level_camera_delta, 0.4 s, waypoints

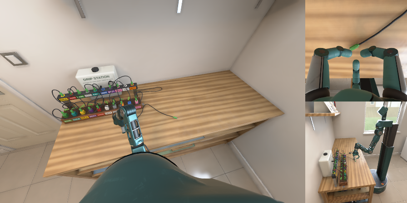R -196 664 324, -1 100 3, 95 2 -30, 24, tips 0 -20 137, 18 10 136, -18 10 136. Base. Camera 709, 0 77 64, 100 0 0

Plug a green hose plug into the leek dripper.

R496509493496498498501t500500500i500500500m500500500 B500500500
